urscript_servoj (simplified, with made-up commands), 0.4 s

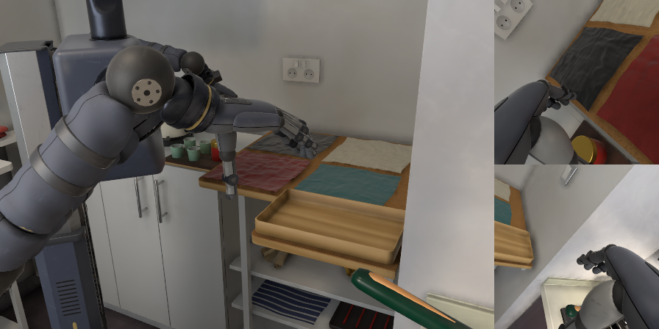R joints 122 139 -73 132 115 -80 -15, 238 -451 1173, 33 8 -94, 92 21 34, 96, tips 15 -12 123, 21 106 124, 4 106 125, -13 107 122, -28 104 102. L joints 72 102 -84 139 49 -64 71, 377 407 988, 0 0 -100, -93 -38 0, 96, tips 15 12 123, 21 -106 124, 4 -106 125, -13 -107 122, -28 -104 102. Torso joints 722. Base. Camera 59 -1021 1421, 24 90 -37, 96 -27 -3
right: servoj([2.1287, 2.4276, -1.2719, 2.3119, 2.0115, -1.3899, -0.2568])
right: rq_move(0)
right: set_thumb([0.015, -0.012, 0.123])
right: set_index([0.021, 0.106, 0.124])
right: set_middle([0.004, 0.106, 0.125])
right: set_ring([-0.013, 0.107, 0.122])
right: set_little([-0.028, 0.104, 0.102])
left: servoj([1.2532, 1.7886, -1.4595, 2.4307, 0.8480, -1.1127, 1.2428])
left: rq_move(0)
left: set_thumb([0.015, 0.012, 0.123])
left: set_index([0.021, -0.106, 0.124])
left: set_middle([0.004, -0.106, 0.125])
left: set_ring([-0.013, -0.107, 0.122])
left: set_little([-0.028, -0.104, 0.102])
set_torso([0.722])
set_base([0.000, 0.000, 0.0000])

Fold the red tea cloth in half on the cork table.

right: servoj([2.1263, 2.4174, -1.2797, 2.3159, 2.0095, -1.3802, -0.2524])
left: servoj([1.2524, 1.7745, -1.4557, 2.4258, 0.8490, -1.1158, 1.2398])
left: set_little([-0.028, -0.104, 0.103])
set_base([0.000, 0.000, 0.0147])
